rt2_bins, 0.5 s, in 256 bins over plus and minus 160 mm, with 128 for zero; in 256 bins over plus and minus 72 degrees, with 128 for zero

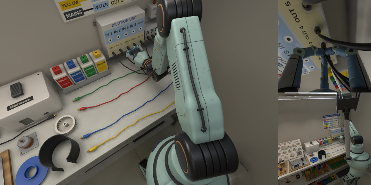R 613 -131 130, 99 10 -10, -14 74 -66, 3, tips 0 -7 134, 9 5 134, -10 5 134. Base. Head -32 58. Camera 28 174 695, 45 -28 -85, -53 -85 0

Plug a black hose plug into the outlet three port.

0 140 128 128 128 128 128 255 128 132 123 118 122 121 137 123 121 128 128 128 128 128
